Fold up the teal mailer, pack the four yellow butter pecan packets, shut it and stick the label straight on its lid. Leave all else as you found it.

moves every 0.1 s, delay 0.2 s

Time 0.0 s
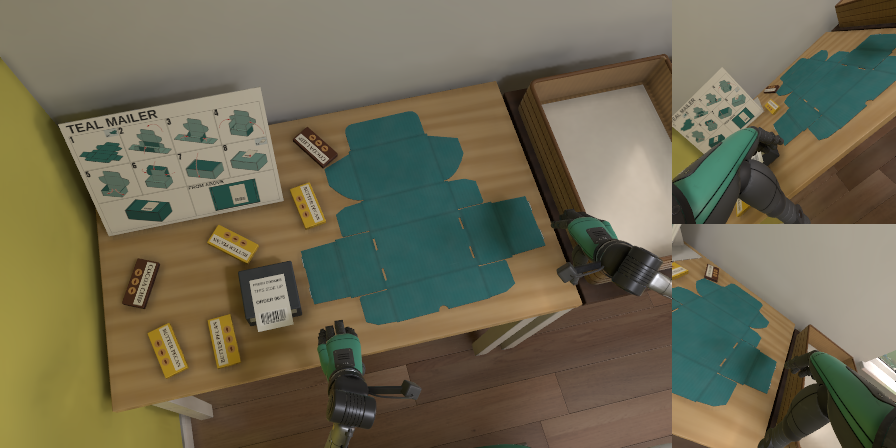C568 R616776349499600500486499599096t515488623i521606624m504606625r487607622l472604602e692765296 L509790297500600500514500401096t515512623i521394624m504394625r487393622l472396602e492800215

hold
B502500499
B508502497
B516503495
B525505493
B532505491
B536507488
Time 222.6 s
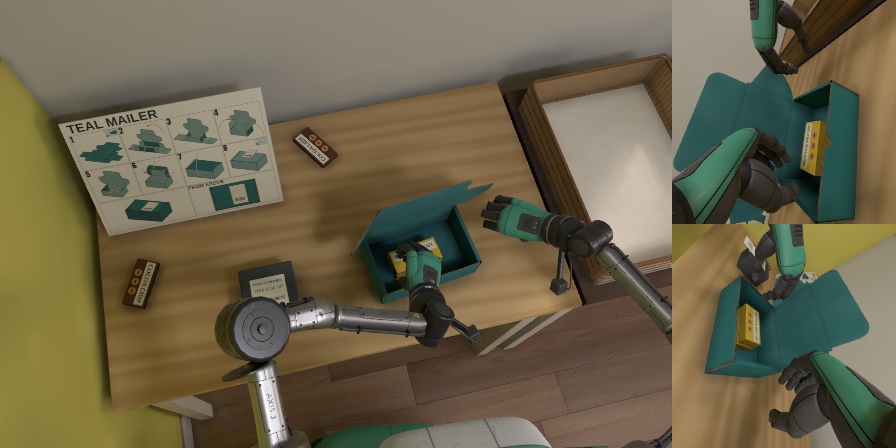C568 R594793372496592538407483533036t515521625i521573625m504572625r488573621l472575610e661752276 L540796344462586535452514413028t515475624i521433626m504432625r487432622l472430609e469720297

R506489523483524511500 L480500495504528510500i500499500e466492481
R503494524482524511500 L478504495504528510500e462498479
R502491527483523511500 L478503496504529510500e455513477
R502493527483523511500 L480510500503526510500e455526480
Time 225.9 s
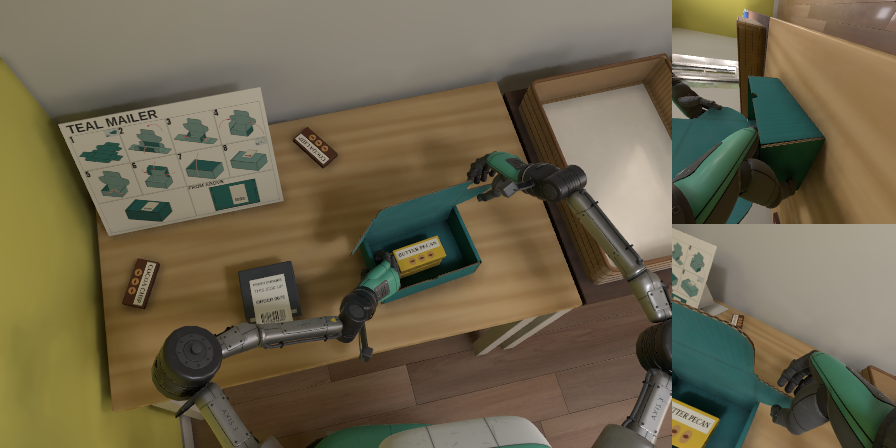C568 R578786388467594491469499595022t515529624i521567625m504564625r488565621l472568610e643746295 L524820352477572566406500467012t515467624i521440626m504440625r487440622l472439609e444740288

Ri500495500m500495500r500495500l500494500 Lt500496500i500499500m500500499r500506500l501506500
Rt500504500i500495500m500495500r500495500l500494500 Lt500499500i500501500m500501500r500506500
Rt500505500i500495500m500495500r500495500l500494500 Lt501490497i500506498m500503499r501503499l500503500
Rt500505500i500495500m500495500r500495500l500494500 Lt502479492i499512496m500506498r501505498l500502499
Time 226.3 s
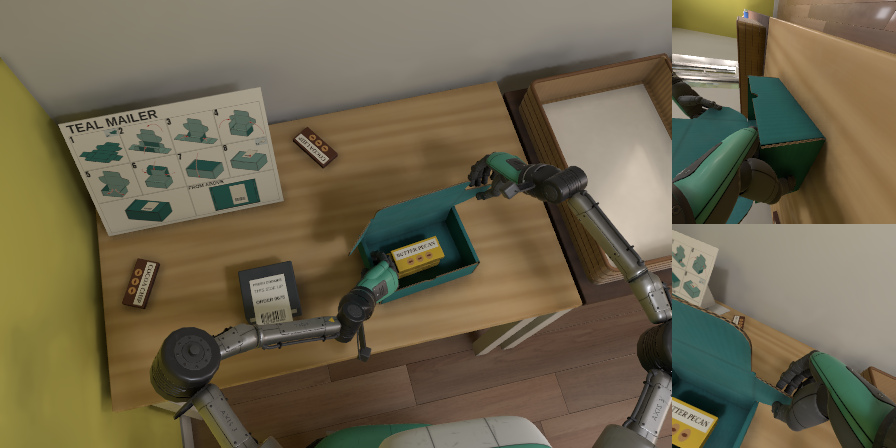C568 R578786388466594491468498595012t515533625i521562625m504559625r488560622l472561610e643747295 L523820352477572566406500467009t515465625i521441626m504442625r487444623l473444610e444740287

Rt500505500i500495500m500495500r500495500l500494500 L499501500t503472487i499515494m500508496r501506497l500502499
Rt500505500i500495500m500495500r500495500 L500504500i499513495m500506497l501503499
R500499500500502500500t500501500i500495500m500499500r500495500 L500508499t503473488i499514494m500507497l501502499e502503502
R500500498499508501500i500495500r500499500 L500508499r501505498
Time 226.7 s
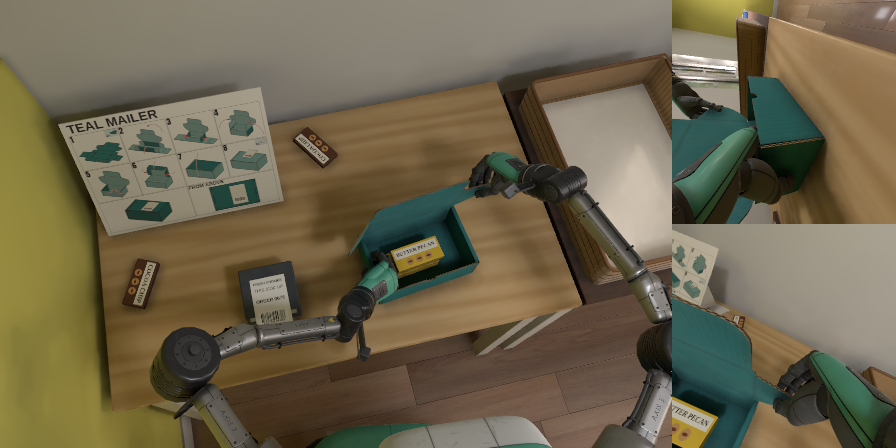C568 R578786388466594491468498595002t515537625i521556626m504554626r488554622l472554610e643747295 L523821352477572566406499467004t515463624i521445625m504444624r487445622l472445609e444740287

R501501496499515502500t501513496i499496498m500496498r500498499l500497500 Li499513495
R501501494498519502500t503524491i499492496m500493497r500496498
R500501494498520502500t504531486i499488494m500491496r501495498
R500500495498520502500i499488494m501491495r501494497
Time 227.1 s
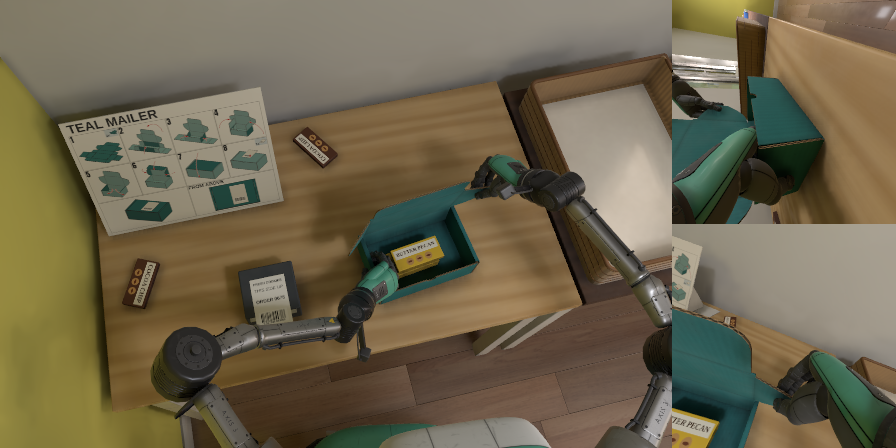C568 R578786386463593497488499599000t514539625i521552625m504553626r487554622l472551610e646745293 L523821352477572566406500467004t514464624i520445625m503445624r487445622l472445609e444740288

R500500495497520502500i499487494m501490495l500499500e504491496
R501500495497520502500t504528487
R500500495497520502500r501495498
R499501495497520502500
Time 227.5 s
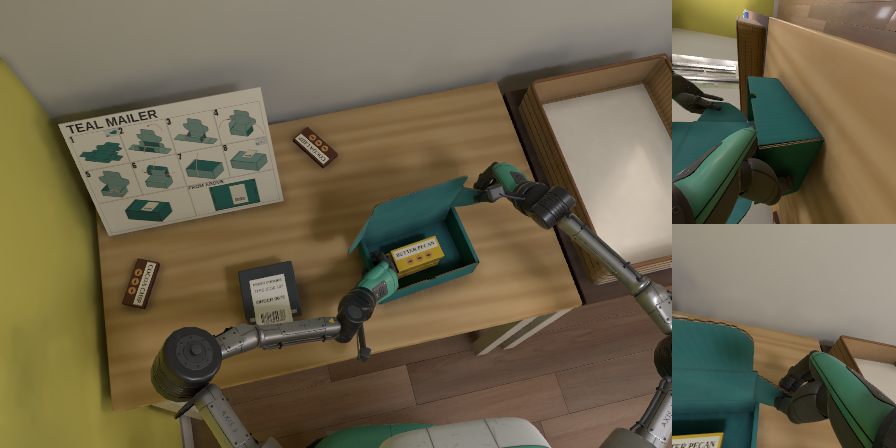C568 R578787384460592504515502599000t514540624i520552625m503553626r487553622l472550610e648742291 L523821352477572566406500467004t514464624i520445625m503445624r487445622l472445609e444740288

R498500495497520501500
R497500496496520501500
R496499496496520501500
R496499496496520501500e489492508
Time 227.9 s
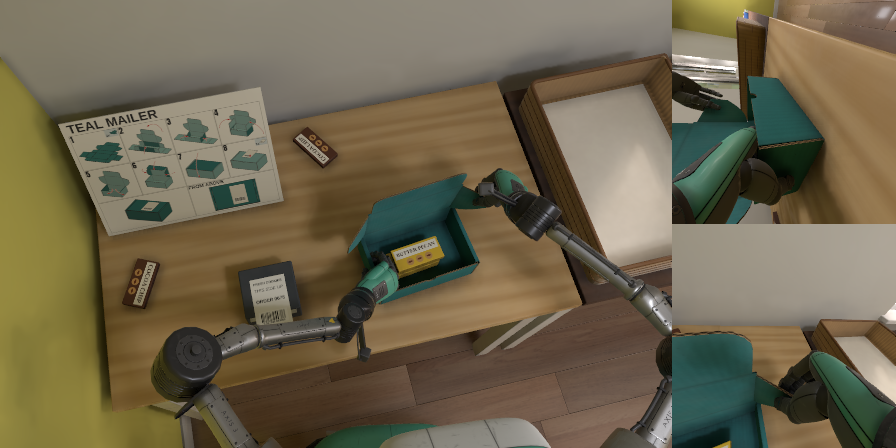C568 R578787382461591510537506593000t514540625i520552624m503553626r488554622l472550610e647742292 L523821352477572566406500467004t514464624i520445625m503445624r487445622l472445609e444740288

R495499496496520500500
R494499496497520500500 Lt505472488m501506498r501504498l502501500
R494499496497520500500
R493499496497520500500
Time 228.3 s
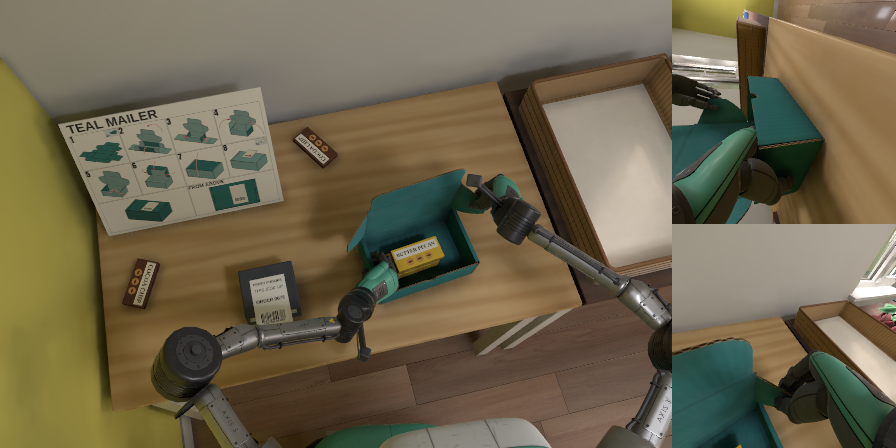C568 R576786380464592516561510579000t514540625i520552625m503553626r488554622l472550610e642739295 L523821352477572566406500467004t514464624i520445625m503445625r487445622l472445609e444740288

R492499496497520500500
R491499496498520500500
R490499497498520500500
R489500498498520500500e475496512
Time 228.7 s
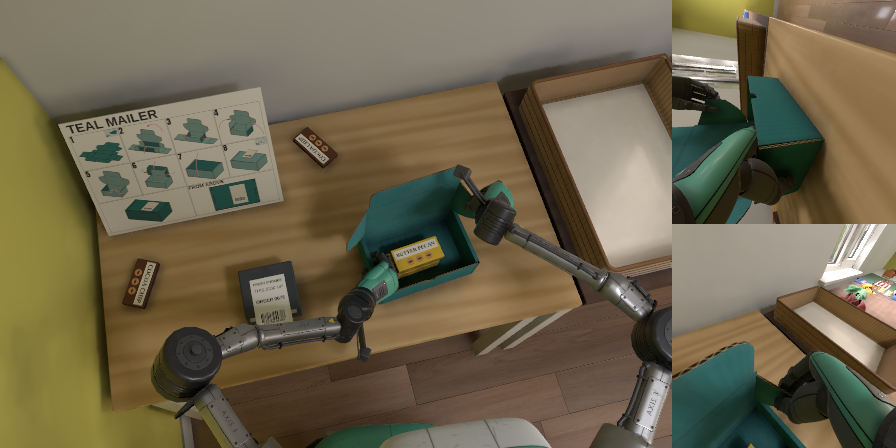C568 R573786378469592523580512559000t514540624i520552625m503553626r488553622l472550610e635738300 L523821352477572566406500467004t514464624i520445625m504445625r488445622l473445609e444740288

R488500499499520500500e474495511
R487500499499520500500 Lt506472488r500503499l500502499
R487499499499519500500
R491500500499512500500
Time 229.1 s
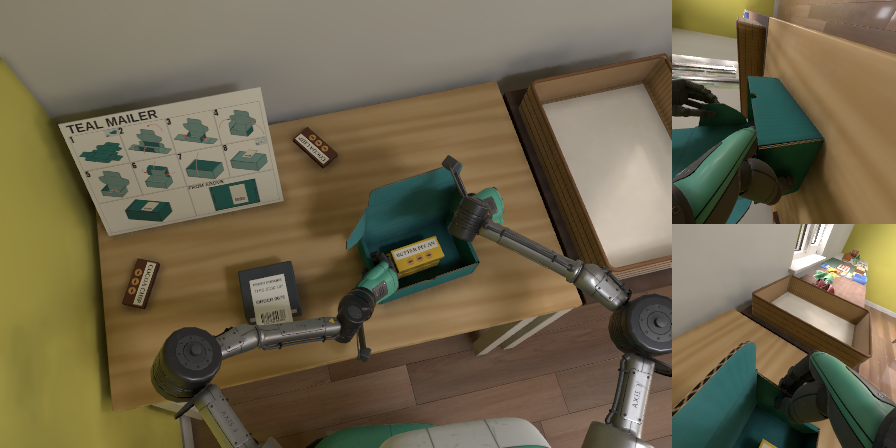C568 R569786377476593529593513534000t514540624i520552625m503552625r488552621l472550610e625737304 L523821352477572566406500467004t514464624i520445625m504445625r487445622l472445609e444740288

hold
hold
hold
R502500503499492501500t501515495i500493497m501495498r500499500
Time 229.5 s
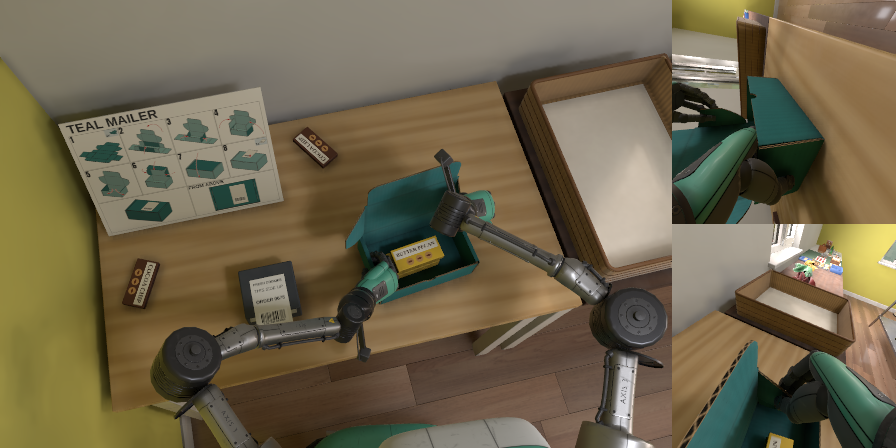C568 R567786377480593530596513524000t515540624i520553625m503552625r488551621l472550610e620737305 L523821352477572566406500467004t514464624i520445625m504445625r487445622l472445609e444740288

R506500505498484501500t499500500i500499500m500499500r500501500
R509500506498479500500t500499500i500501500m500501500l500501500
R508500506498478500500t500499500i500501500m500502500r500502500l500502500
R507500505498478500500t500499499i500502499m500502499r500503500l500503500
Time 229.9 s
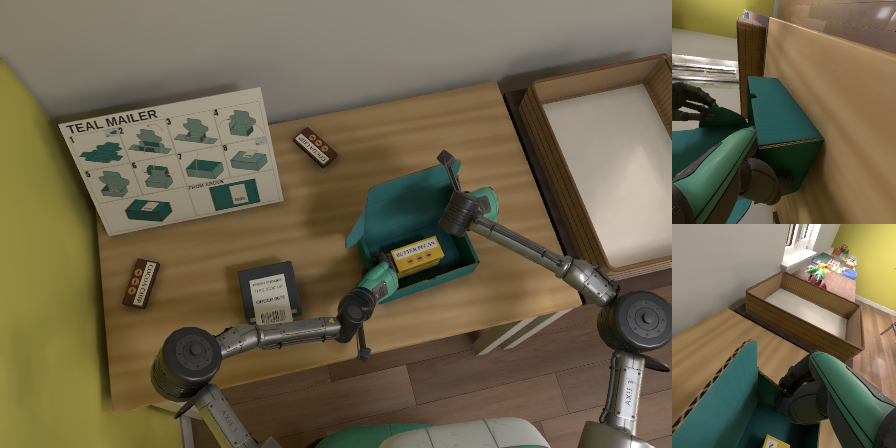C568 R569786378475593525590514540001t514538625i520554625m503553626r488552621l472550610e626738304 L523821352477572566406500467004t514464624i520445625m504445625r487445622l472445609e444740288

R508500506498479500500t500501500i500499500m500499500r500499500l500501500e521499490
R508500506499480501500t500496500i500504500m500505500r500505500l500505500e517499492
R508500507499481501500t500490500i500510500m500511499r500509500l500513500e517500491
R508500507500482501500t501485500i500516500m500518499r500516500l499517500
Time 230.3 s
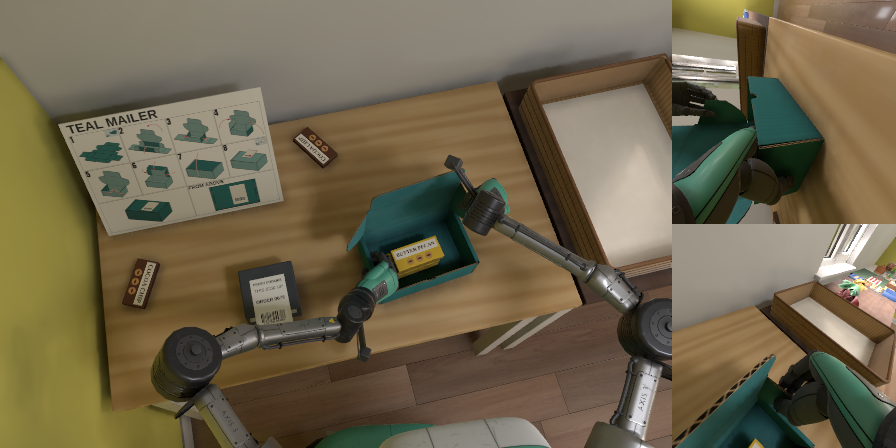C568 R572785380468594513573515567006t514536625i520557625m503557626r488555621l473554610e633738301 L523821352477572566406500467004t514464624i520445625m504445625r487444622l472445609e444740288

R510501505500484500500t501483500i500518500m500518500r500517500l499519500
R515500499500487500500t500486499i500514500m501513500l500513500
R521500493499491501500m501507500r500510500l501512499
R528500486t500496500 Lt507472488m501507497
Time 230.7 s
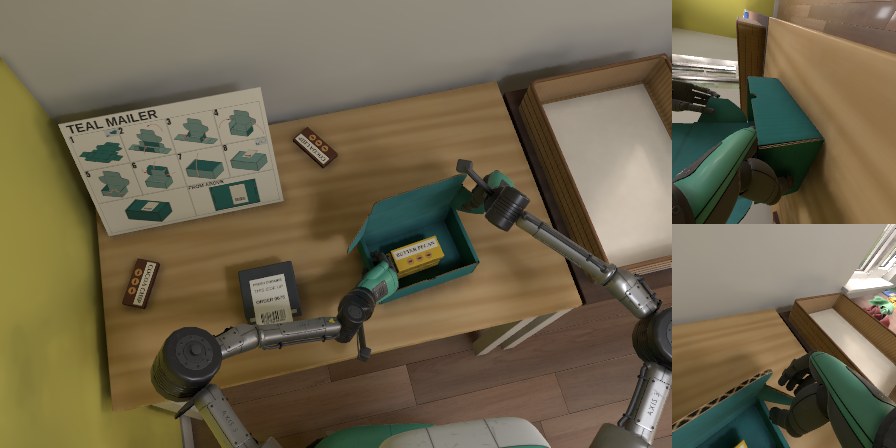C568 R576785381466594507558515580041t515519625i520575625m503576625r488573621l472574610e639739297 L523821352477572566406500467004t514464624i520445625m504445625r487444622l472445609e444740288

R531499482500498500500t500502500i501496500m500497500r500500501l500500499
R528493480501496498500r500498500l500497500
R519484481503492497500t500503500
R504470482506486494500i500499500e516488482
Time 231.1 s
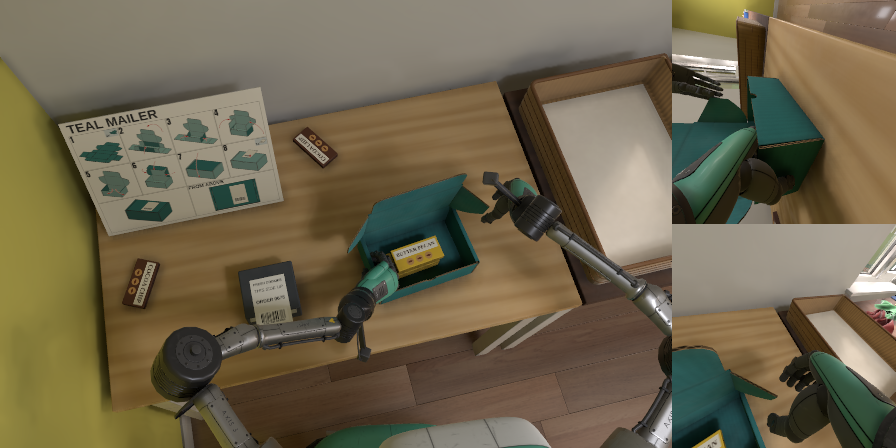C568 R588784374466594505554515583043t515518624i521575625m504576625r488576622l472578609e650740289 L523821352477572566406500467004t515464624i520445625m505445625r487445622l472445609e444740288

R491458484508480491500
R480452487509477489500
R473454492510475489500t500502500i500498500m500498500r500498500l500497500
R464459499510475490500t500503500m500499500r500497500
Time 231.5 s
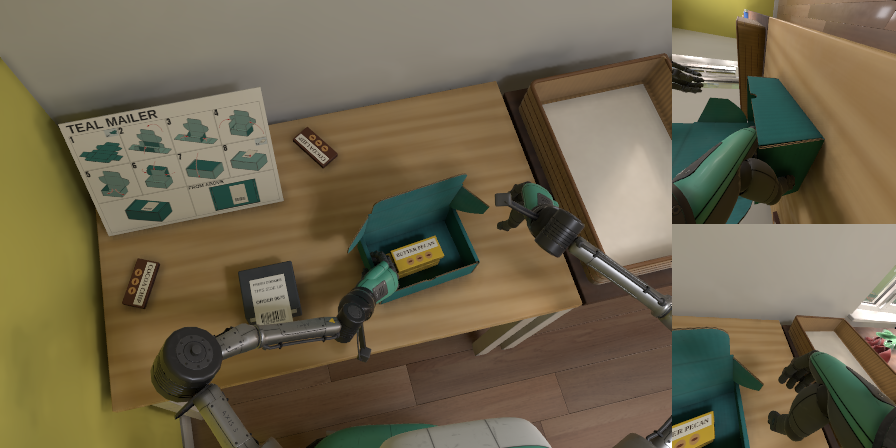C568 R586769367475596508533500594040t515519624i521574625m504575625r488575621l473577609e655735284 L523821352477571566406500467004t515464624i520445625m505445625r487444622l472445609e444740288

R456463507510475490500t501512498i500494499m500497500
R447469514510476490500t500501500i500499500m500500501e470484524
R441474520510477490500t501510498i499494499m500497499e462484526
R438477523510477490500t499496501i500501501m500499500e457484526
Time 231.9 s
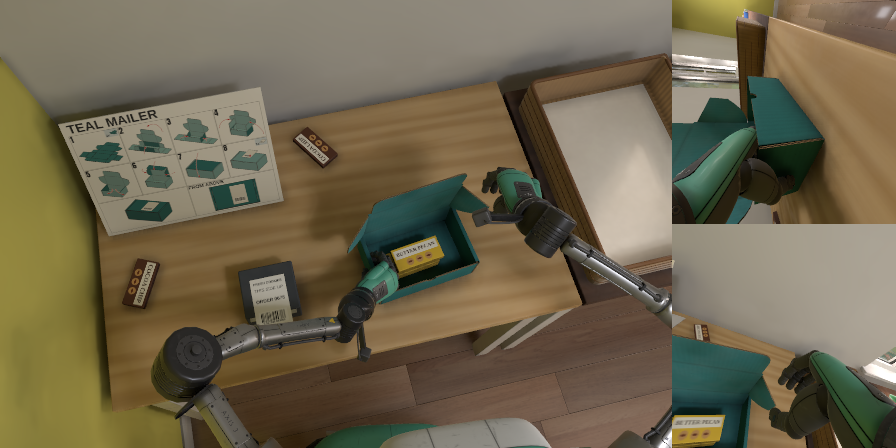C568 R570754368485598516498484599030t516526623i521570625m504572625r488572621l473574609e647729290 L523821352477572566406500467004t515464624i520445625m505445625r487445622l472445609e444740288

R441480523509479491500e457488523
R461487515506486495500
R484495507
Rt500499500
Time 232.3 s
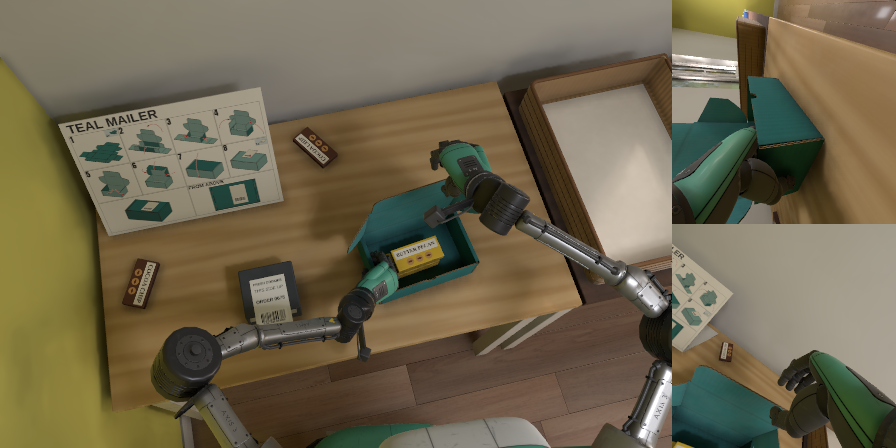C568 R548745376492597524468475591033t515523624i521571626m504571625r488572621l473574609e631724298 L523821352477572566406500467004t515464624i520445625m505445625r487444622l472445609e444740288

hold
hold
R499501502500500500500
R499503501t500503500i500498500m500498500r500498500l500497500 Lt508472488r500502499l501501500
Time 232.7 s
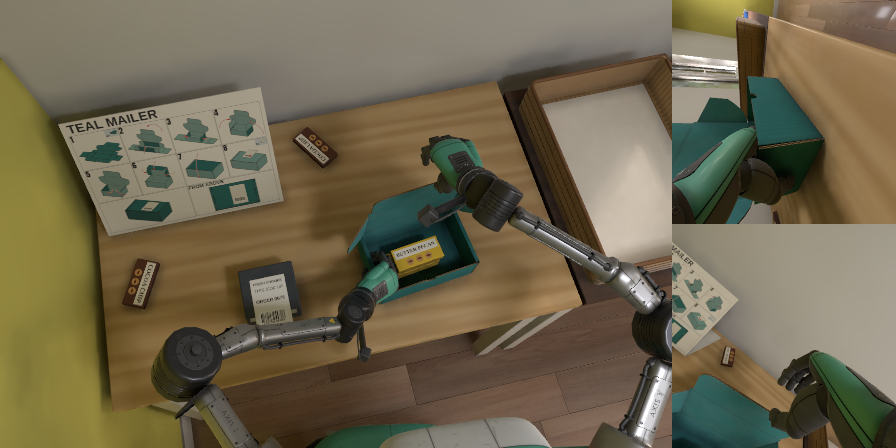C568 R548746376491597524468474591034t515522624i521571626m504571625r488572621l473574609e631724299 L523821352477572566406500467004t515464624i520445625m505445625r487444622l472445609e444740288

R497515498i500497499m500499500r500497500
R494528496500499500500t501510498i500494498m500498499
R495531497t500501500i500498500m500499500
R498526500t501506499i500497500m500498500r500495500l500495500
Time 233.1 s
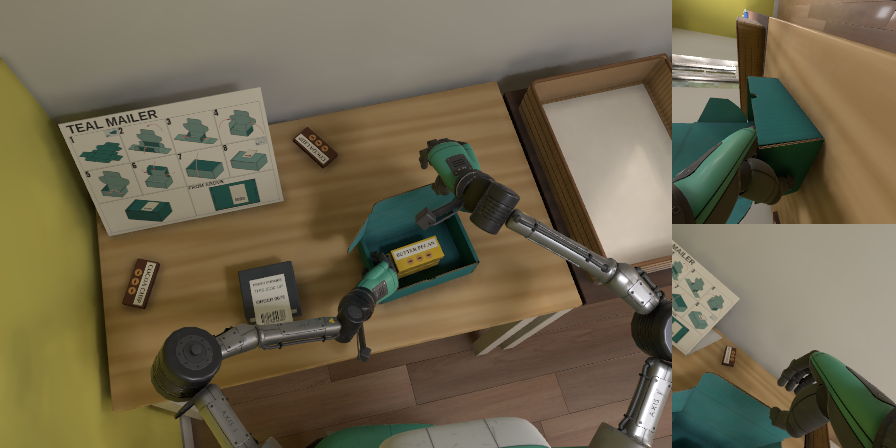C568 R547751375491597524468474591027t515526624i521567625m504570625r488570621l473572609e632726299 L523821352477571566406500467004t515464624i520445625m505445625r487444622l472445609e444740288

R500517501t500498501i500502501m500499501r500499500l500498500
R500512502t500502500i500496500m500496500r500496500l500495500
Rt499502500m500496500r500496500l500495500
Rt500503500i500496500m500495500
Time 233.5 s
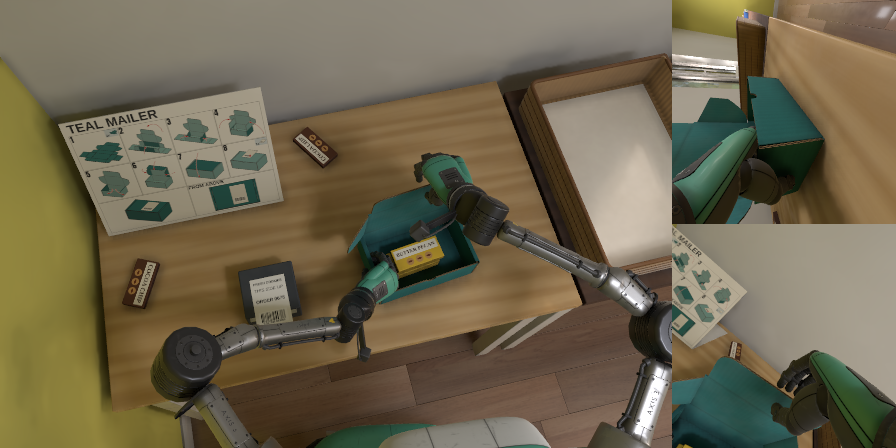C568 R546758375491597524467474591023t515529624i521566625m504568625r488567621l473568609e633730299 L523821352477571566406500467004t515464624i520445625m505445625r487444622l472445609e444740288

Ri500496500m500496500r500496500l500495500
Rt500502500i500496500m500495500r500496500l500495500
Rt500503500i500496500m500495500r500496500l500495500
Ri500496500m500495500r500496500l500495500
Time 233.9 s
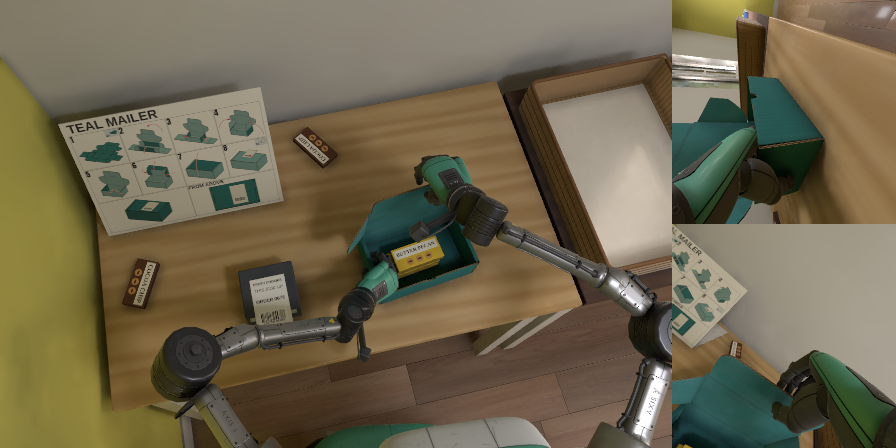C568 R546759375491597524467474591013t515532624i521560625m504561625r488561621l473561609e633730300 L523821352477571566406500467004t515464624i520445625m505445625r487444622l472445609e444740288

Rt500503500i500496500m500495500r500496500l500495500
Rt500503500i500495500m500495500r500496500l500495500
R500501501t500503500i500495500m500495500r500496500l500496500
Rt500503500i500495500m500495500r500496500
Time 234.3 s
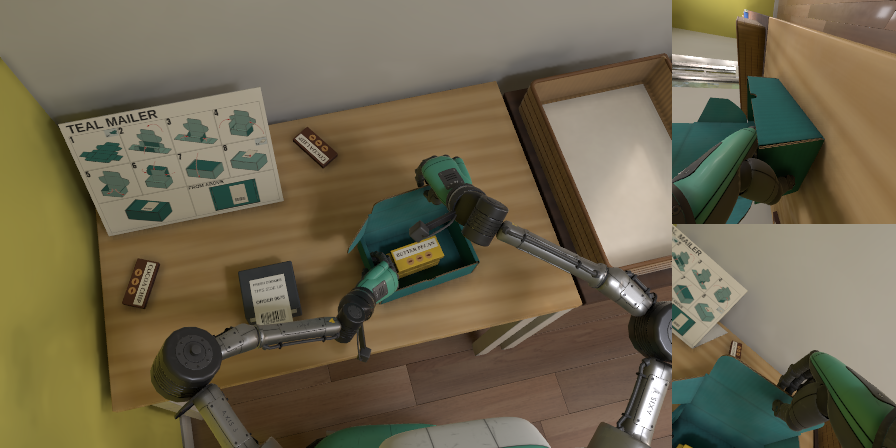C568 R546759375491597524467474591005t515535624i521555625m504556625r488556621l473555609e633730300 L523821352477571566406500467004t515464624i520445625m505445625r487444622l472445609e444740288

Rt500502500r500496500l500499500
R500502502t500506498i499497498m500499499r500494500
Rt501514495i499494497m500498498l500499500
Rt502519492i499492496m500497497r500497499 Lm500507496r500501500l500502499
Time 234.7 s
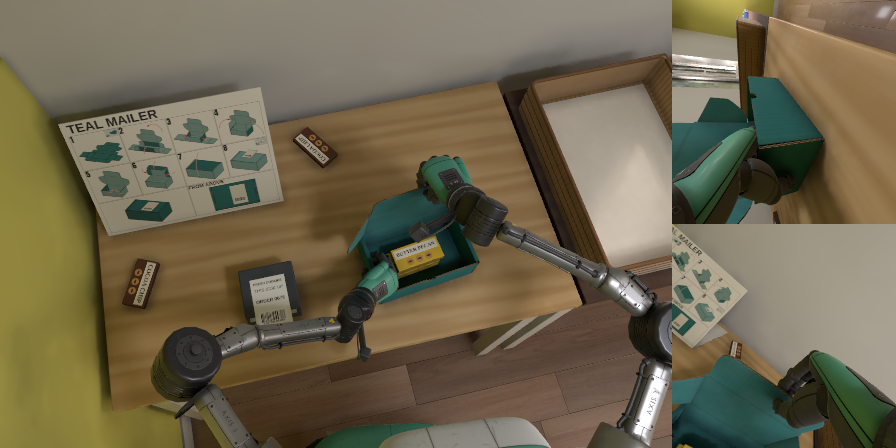C568 R546759375491597524467474591000t515536624i521551625m504552625r488551622l473553609e633730300 L523821352477571566406500467004t515464624i520445625m505445625r487444622l472445609e444740288

Rt502518493r501496498
Rt502518493i499491496m500496498r501495498l501498499
Rr501495498
R501501500504501501500
R502503496511501504500i500492497l500499500e515505493
R504504492517500506500m501497499e523510489
